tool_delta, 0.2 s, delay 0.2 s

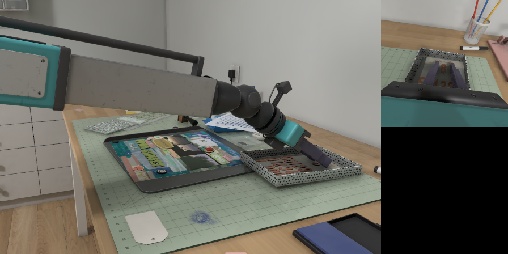R 320 307 814, 76 59 28, 34 0 -94, 36. Camera 336, 0 27 96, 100 0 0

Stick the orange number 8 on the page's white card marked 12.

R499500501500500500495
